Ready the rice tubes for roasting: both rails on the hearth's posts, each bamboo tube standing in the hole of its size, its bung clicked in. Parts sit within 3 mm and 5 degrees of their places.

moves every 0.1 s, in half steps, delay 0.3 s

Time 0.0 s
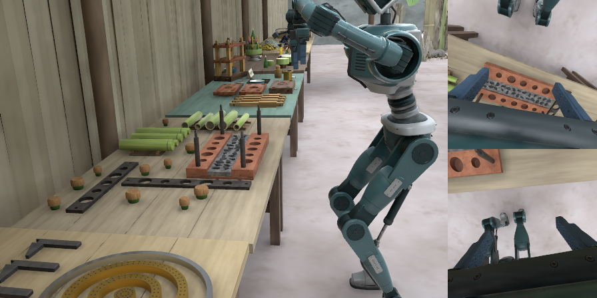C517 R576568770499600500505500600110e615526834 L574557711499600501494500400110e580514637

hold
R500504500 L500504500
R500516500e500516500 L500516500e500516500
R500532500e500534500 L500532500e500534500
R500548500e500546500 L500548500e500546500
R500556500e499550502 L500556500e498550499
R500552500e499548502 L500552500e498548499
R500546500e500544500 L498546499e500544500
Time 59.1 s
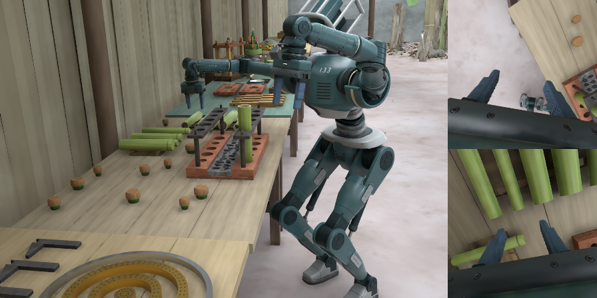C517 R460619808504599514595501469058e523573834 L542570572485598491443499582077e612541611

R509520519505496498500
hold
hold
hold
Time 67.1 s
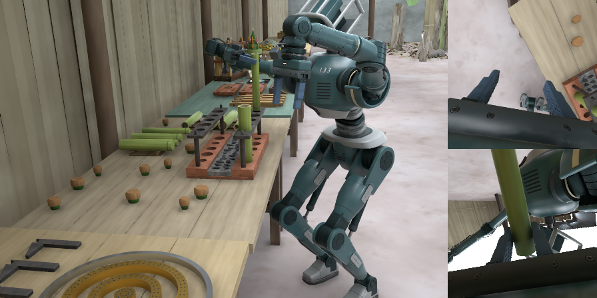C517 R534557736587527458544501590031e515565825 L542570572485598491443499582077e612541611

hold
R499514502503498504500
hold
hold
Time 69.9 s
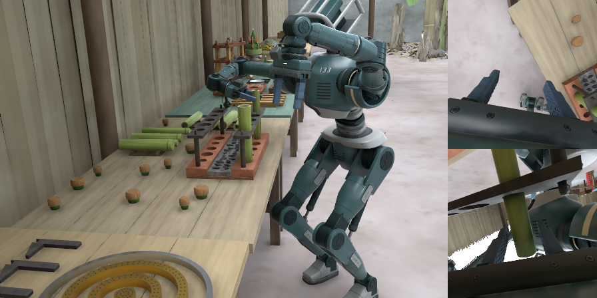C517 R533595736586529458544501590050e516573827 L542570572485598491443499582077e612541611

R444480520505526509500
R440482520507532512500
R438486519509534513500
R436490519512536512500
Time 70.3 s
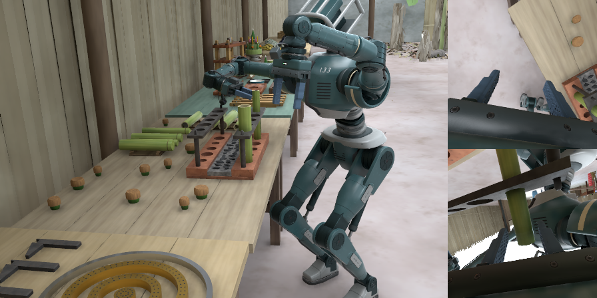C517 R527592738584531455547501588050e517573829 L542570572485598491443499582077e612541611

R436494519512536512500
R439496518512536512500
R441498517513536510500
R441500517514536509500
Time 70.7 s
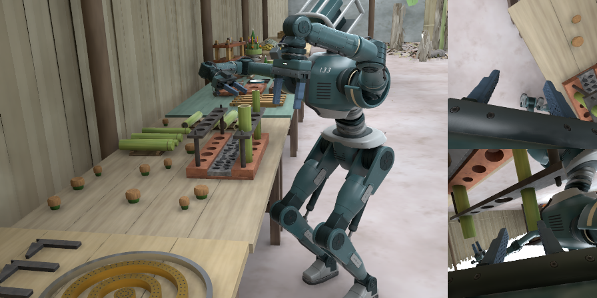C517 R514589742568541439567501574050e524574834 L542570572485598491443499582077e612541611

R441502517514536509500
R443504517514536509500
R445506518514536507500
R445508518514536507500
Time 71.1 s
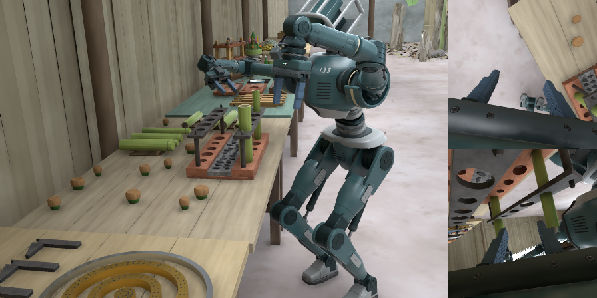C517 R502588746546551428584501555050e528576837 L542570572485598491443499582077e612541611

R445510518515536505500
R447512519516536503500
R449512520516536503500
R449514520516536503500
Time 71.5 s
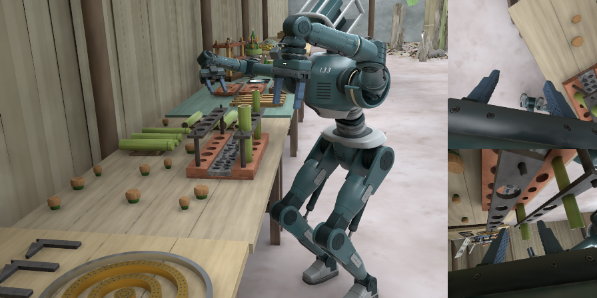C517 R490589749524560424595501531050e531577839 L542570572485598491443499582077e612541611

R450514521517536501500
R450516521518536500500
R452516522516534499500
R455518521516534499500
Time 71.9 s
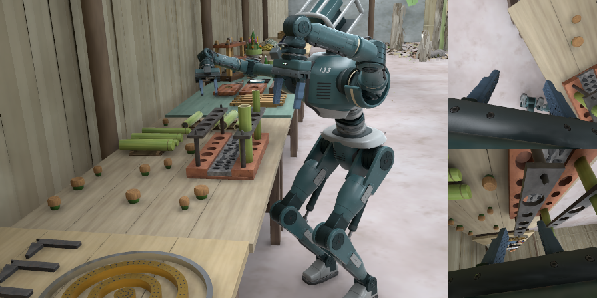C517 R479591753503569428600501506050e531577839 L542570572485598491443499582077e612541611

R457518522517536497500
R456520523516536494500
R455520525516536494500
R458522524514536493500
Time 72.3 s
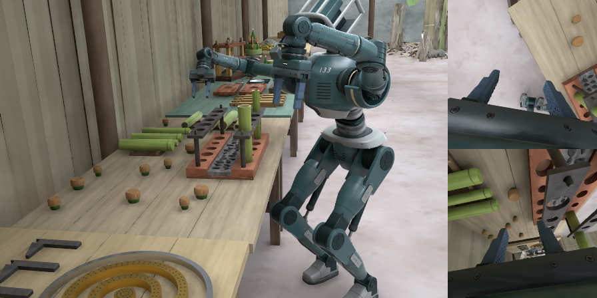C517 R469595758487577438598501481050e530576839 L542570572485598491443499582077e612541611

R459522525514536493500
R461524526514536493500
R461524526515536492500
R463526527513536491500
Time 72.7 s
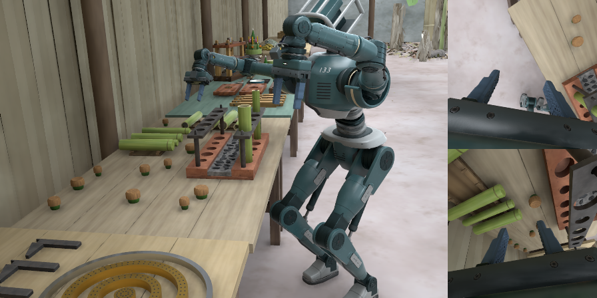C517 R461598762477583450591501459050e527575837 L542570572485598491443499582077e612541611

R464526525511536490500
R466528526510536489500
R467528529510536487500e476486480 Le502500501
R469530529510536487500
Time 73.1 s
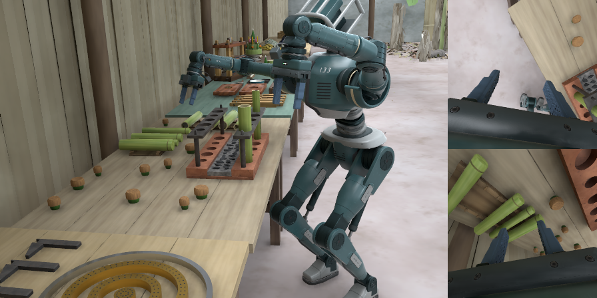C517 R451604768471590467575501434050e523573833 L542570572485598491443499582077e612541611

R469528529510536487500
R470534530509536486500
R470532530507534486500
R470532530505534485500
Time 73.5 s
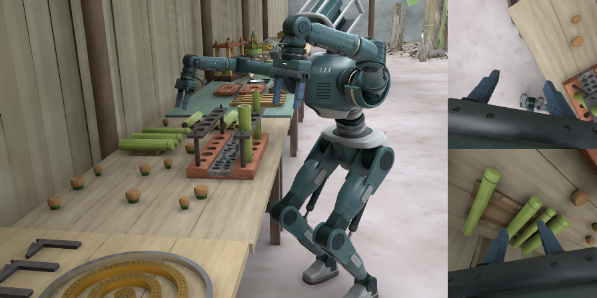C517 R444609774472594481556500417050e518571829 L542570572485598491443499582077e612541611

R472534531505536485500
R474536532505536485500
R473538534502536486500
R472538536502536486500
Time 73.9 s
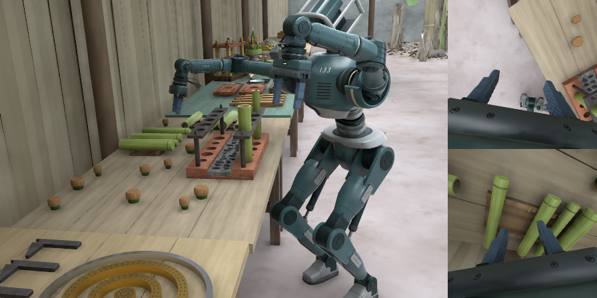C517 R438616780479598492533500406050e513570824 L542570572485598491443499582077e612541611

R474540536501536485500
R474538536501534485500
R476536537500532487500
R478530532499526493500
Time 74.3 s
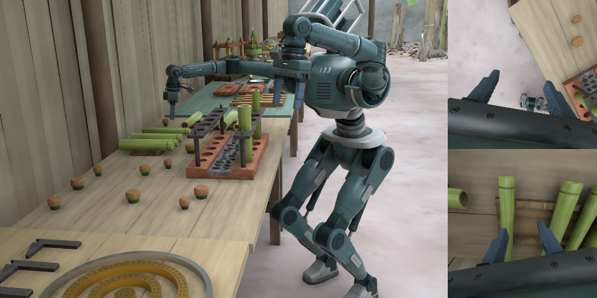C517 R432624787490599498507499400050e507570816 L542570572485598491443499582077e612541611

R484524524501518498500
R490512513502510501500
R496504505
hold
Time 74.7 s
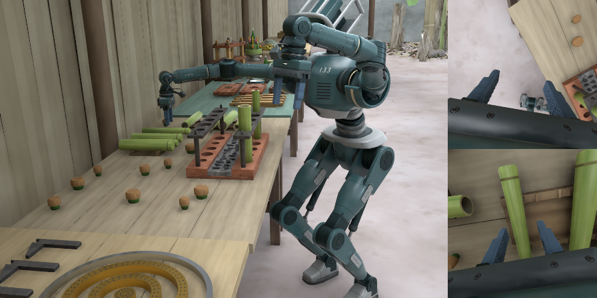C517 R427632794499600499485499401050e502573807 L541570572485598491443499582077e612541611

hold
R502516501498500499500
R502532501
R502544501
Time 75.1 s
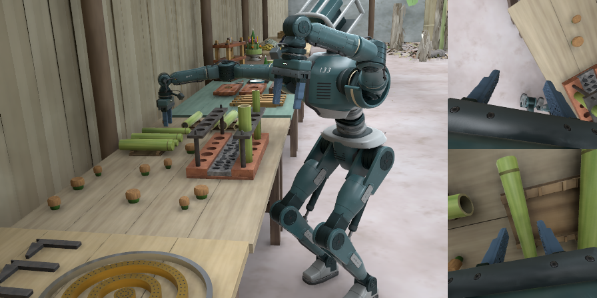C517 R426634796499600500480500402050e501573805 L542570572485598491443499582077e612541611

R500544500
R500538500
R500530500
hold
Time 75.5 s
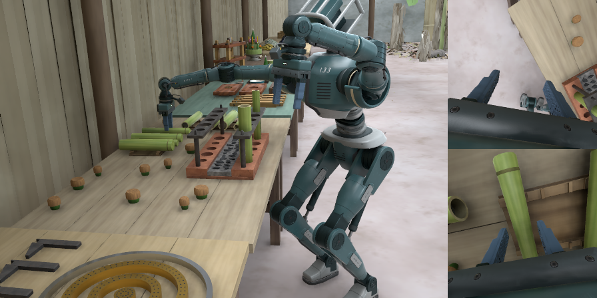C517 R426640796500600499480499402050e501576805 L542570572485598491443499582077e612541611

R500506500
hold
R500500500
R500500500500500500460
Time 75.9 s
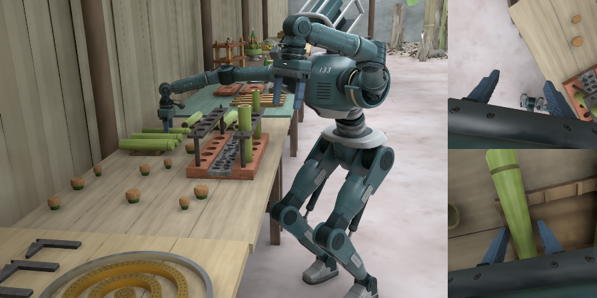C517 R426645796499600499480499402050e500578804 L542570572485598491443499582077e612541611

R500498500500500500460
R500500500500500500460
R500500500500500500465
hold
hold
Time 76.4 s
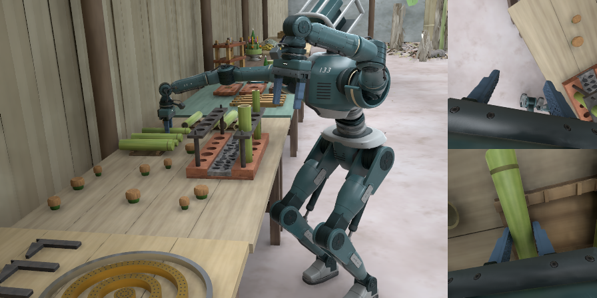C517 R426645795499600499480499402032e500578804 L542570572485598491443499582077e612541611

R500496500
R500480500
R500458500501498503500
R503430499500488509500
R507410494502478514500e529454551
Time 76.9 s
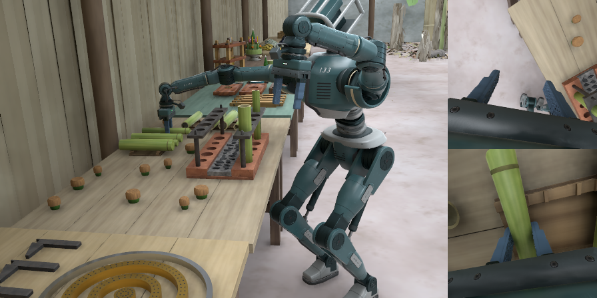C517 R426645795500600499480499402031e500578804 L541570572485598491443499582077e612541611

R514400489502472519500
R522402482501468521500
R526408477499468522500
R531416472499468522500
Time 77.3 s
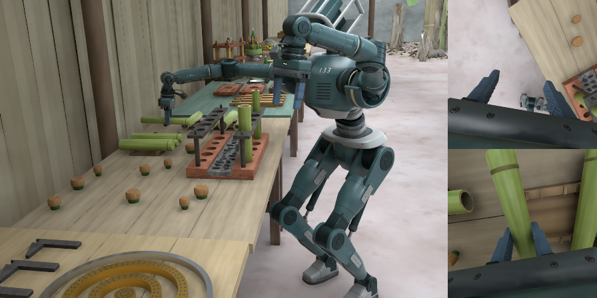C517 R427630795492600500491499400031e504572811 L541570572485598491443499582077e612541611

R533422467497468521500
R538428462496468522500
R539434459494468522500
R541440455492468521500
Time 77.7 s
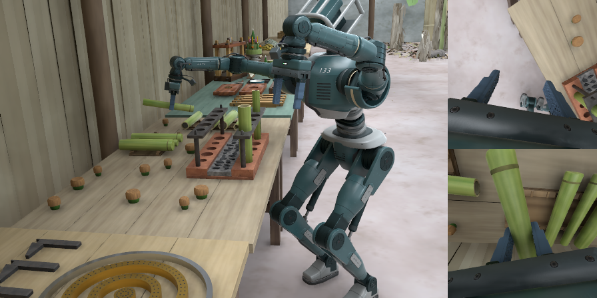C517 R433611790476597496514500401031e512569823 L542570572485598491443499582077e612541611

R543446452493468519500
R544450450491468520500
R545454446489468519500
R544456443487468518500
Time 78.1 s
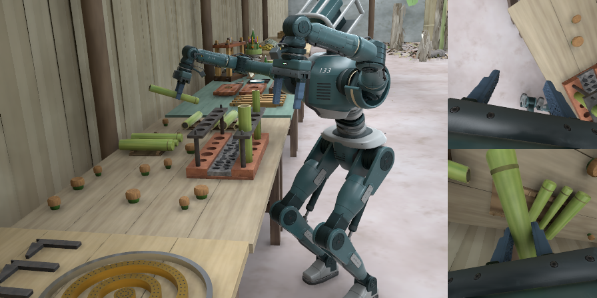C517 R441598782463592485536500407031e519571830 L541570572485598491443499582077e612541611

R545460442487468518500
R545464442487468518500
R546468440485468517500
R547470438484468515500
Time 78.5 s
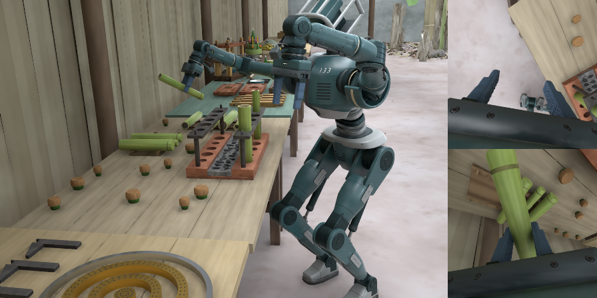C517 R450589772456585472554500416031e524573834 L542570572485598491443499582077e612541611

R548472436484468515500
R548474436482468514500
R549478434481468513500
R550480435481468513500
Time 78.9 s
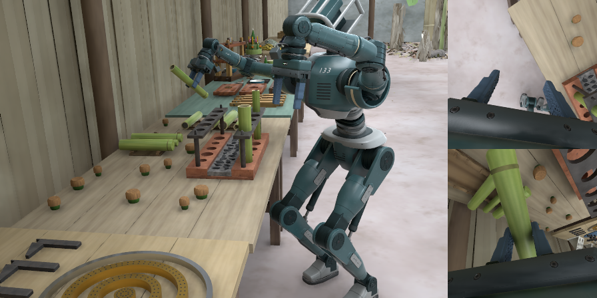C517 R461582758455575451574500433031e527575837 L542570572485598491443499582077e612541611

R551482433481468511500
R551484433480468510500
R550486431479468508500
R550488431479468508500
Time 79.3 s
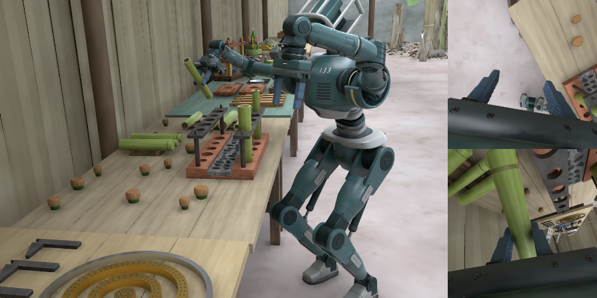C517 R471577744462563432587501451031e529576838 L542570572485598491443499582077e612541611

R553490430477468507500
R553492430478468505500
R554492428476468504500
R555494426477468502500
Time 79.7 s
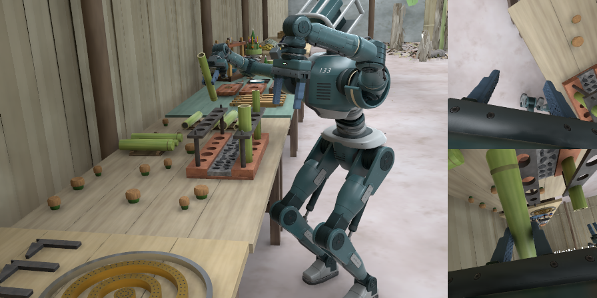C517 R482575730476550417596501473031e528576838 L542570572485598491443499582077e612541611

R556498427477470502500
R557498425478470501500e466478469
R558500423476468500500e459476461
R560502420477468498500
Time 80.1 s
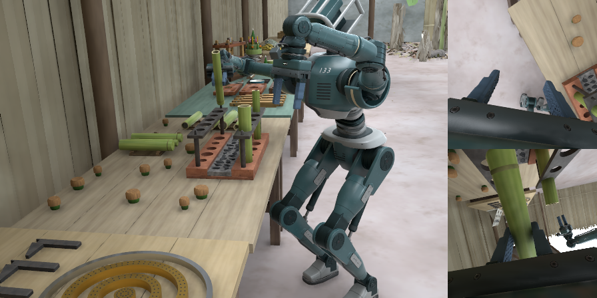C517 R493573715496535406600500496031e524574835 L542570572485598491443499582077e612541611

R559508417478470496500
R562506414476470495500
R561508416476476495500
R556510423480486495500
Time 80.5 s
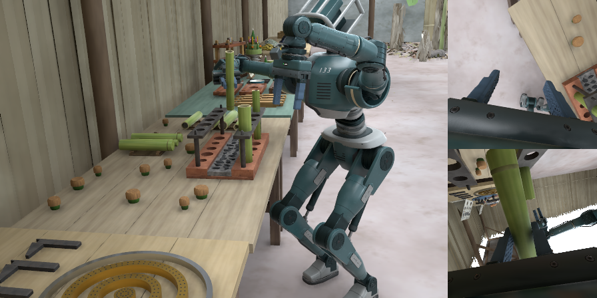C517 R506574699518519403598500518031e515570826 L542570572485598491443499582077e612541611

R545508437485494495500
R534504456488498497500
R517502477
hold
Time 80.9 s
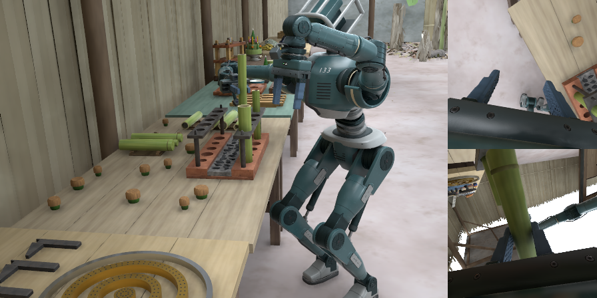C517 R518576682532504405595500532031e504575811 L541570572485598491443499582077e612541611

hold
hold
hold
hold
hold
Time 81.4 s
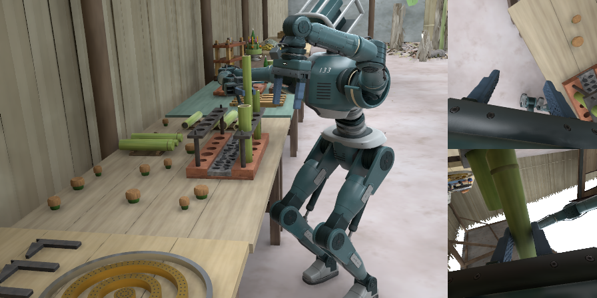C517 R521577678532500405595501532031e501580805 L542570572485598491443499582077e612541611

R502500501
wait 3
R497514501
R496530500
R496544500
R498550499
R500560500
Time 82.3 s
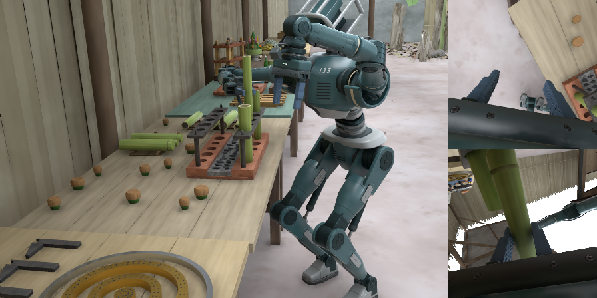C517 R521577678532500405595501532031e501580805 L542570572485598491443499582077e612541611

R500574500504500500500
R498562499
hold
R500518500504500500500
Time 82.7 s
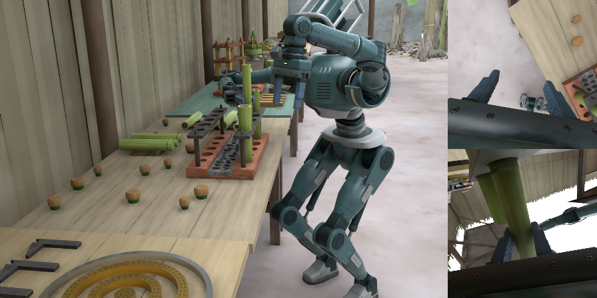C517 R520584678532499405595501532031e502588805 L542570572485598491443499582077e612541611

hold
R499516502504500500513
hold
R497510501503500499500
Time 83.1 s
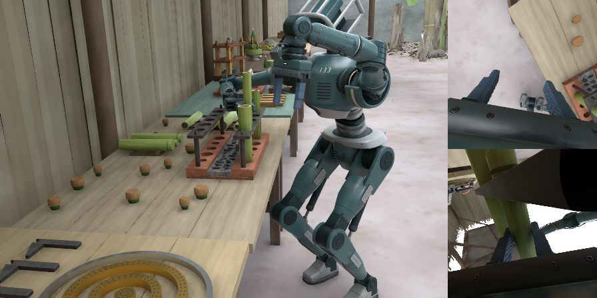C517 R520592678532499405595502532031e502591805 L542570572485598491443499582077e612541611

hold
R500492500
R501464498
R500432500e491448500
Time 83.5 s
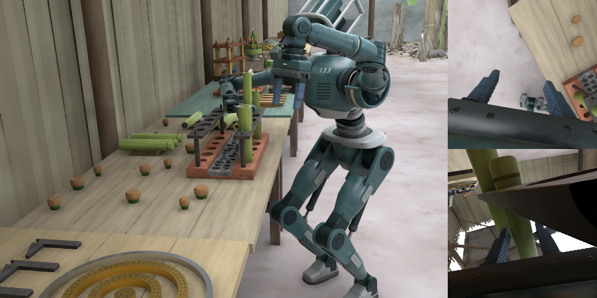C517 R520594678532501405595501532044e502591805 L541570572485598491443499582077e612541611

R502414501497500501500e492440498
R504410502e495438502
R502412501
R500416500498500499500
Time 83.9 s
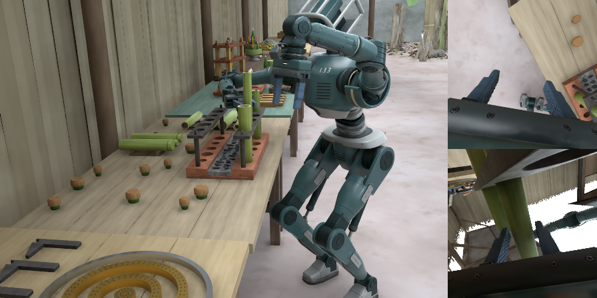C517 R520589678532501405595501532044e501586805 L541570572485598491443499582077e612541611

R500448500
R502480501
hold
hold
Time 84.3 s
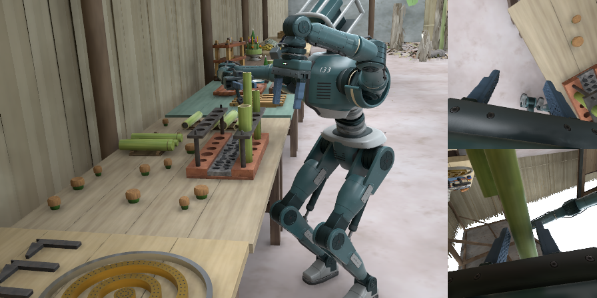C517 R521569678532500405595502532044e501574805 L542570572485598491443499582077e612541611

R500502500500500500460
R500500500500500500460
R500500500500500500460
hold
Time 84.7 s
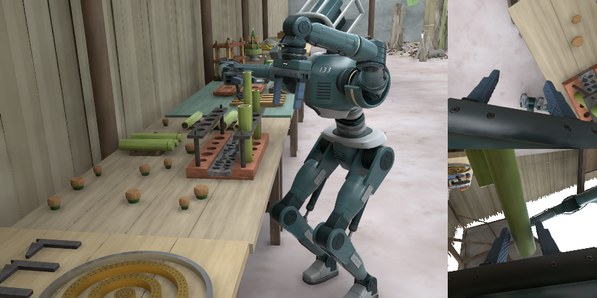C517 R521566678533499405595502532044e501572805 L542570572485598491443499582077e612541611

R500504500
R498524499502500501500
R496548498
R495574497504500502500
